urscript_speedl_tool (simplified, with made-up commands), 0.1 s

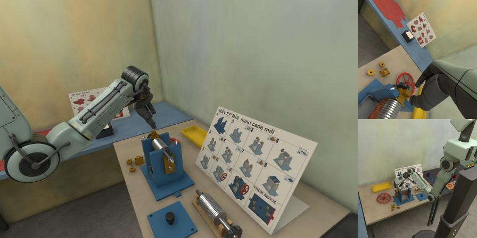R -154 315 734, 30 94 16, -44 -1 90, 15, tips 20 33 149, 20 80 150, 8 52 89, -13 48 80. Base. Camera 553, -4 38 92, 99 10 0

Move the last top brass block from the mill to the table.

speedl(in_tool([0.000, 0.000, 0.000, 0.00, 0.00, 0.00]), a=5)
rq_move(223)
set_thumb([0.000, 0.000, 0.000])
set_index([0.000, 0.000, 0.000])
set_middle([0.000, 0.000, 0.000])
set_ring([0.000, 0.000, 0.000])
set_base([0.000, 0.000, 0.00])
